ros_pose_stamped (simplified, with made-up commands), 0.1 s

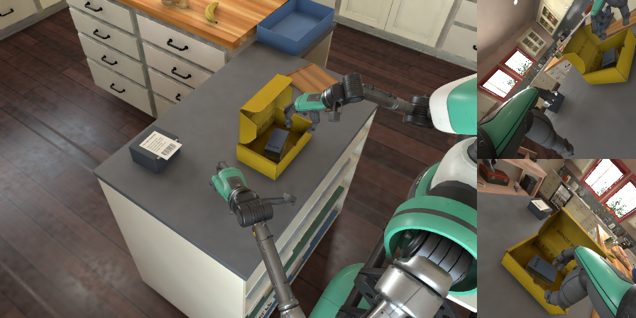R 494 -104 1001, 11 0 -99, 97 23 11, 49, tips 15 14 124, 24 79 126, 6 78 126, -10 40 66, -22 39 59. L 516 237 1021, 40 -9 -91, -72 59 -37, 92, tips 15 7 124, 24 -100 125, 6 -100 125, -10 -40 66, -21 -40 60. Base. Camera 124 715 1871, 39 -52 -76, -81 -59 0
right_pose: {position: {x: 0.4941, y: -0.1038, z: 1.0012}, orientation: {x: 0.621, y: 0.781, z: 0.034, w: 0.046}}
right_gripper: {position: 0.0494}
right_thumb: {thumb_x: 0.0150, thumb_y: 0.0140, thumb_z: 0.1245}
right_index: {index_x: 0.0238, index_y: 0.0793, index_z: 0.1256}
right_middle: {middle_x: 0.0063, middle_y: 0.0775, middle_z: 0.1258}
right_ring: {ring_x: -0.0100, ring_y: 0.0404, ring_z: 0.0658}
right_little: {little_x: -0.0217, little_y: 0.0392, little_z: 0.0593}
left_pose: {position: {x: 0.5162, y: 0.2366, z: 1.0211}, orientation: {x: -0.436, y: 0.875, z: -0.131, w: 0.165}}
left_gripper: {position: 0.0922}
left_thumb: {thumb_x: 0.0150, thumb_y: 0.0071, thumb_z: 0.1245}
left_index: {index_x: 0.0236, index_y: -0.1004, index_z: 0.1254}
left_middle: {middle_x: 0.0063, middle_y: -0.0998, middle_z: 0.1251}
left_ring: {ring_x: -0.0100, ring_y: -0.0401, ring_z: 0.0661}
left_little: {little_x: -0.0214, little_y: -0.0396, little_z: 0.0597}
base: {forward: 0.0000, left: 0.0000, turn_left: 0.000}

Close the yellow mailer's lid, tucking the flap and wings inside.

right_pose: {position: {x: 0.4785, y: -0.1065, z: 1.0470}, orientation: {x: 0.627, y: 0.775, z: 0.055, w: 0.045}}
right_gripper: {position: 0.0464}
right_thumb: {thumb_x: 0.0150, thumb_y: 0.0175, thumb_z: 0.1240}
right_index: {index_x: 0.0232, index_y: 0.0762, index_z: 0.1251}
right_middle: {middle_x: 0.0063, middle_y: 0.0746, middle_z: 0.1248}
right_little: {little_x: -0.0214, little_y: 0.0392, little_z: 0.0594}
left_pose: {position: {x: 0.5161, y: 0.2366, z: 1.0207}, orientation: {x: -0.436, y: 0.875, z: -0.130, w: 0.165}}
left_gripper: {position: 0.0920}
left_thumb: {thumb_x: 0.0151, thumb_y: 0.0070, thumb_z: 0.1245}
left_index: {index_x: 0.0236, index_y: -0.1003, index_z: 0.1255}
left_middle: {middle_x: 0.0063, middle_y: -0.1000, middle_z: 0.1251}
left_ring: {ring_x: -0.0100, ring_y: -0.0401, ring_z: 0.0662}
left_little: {little_x: -0.0212, little_y: -0.0396, little_z: 0.0598}
base: {forward: 0.0002, left: 0.0000, turn_left: 0.000}
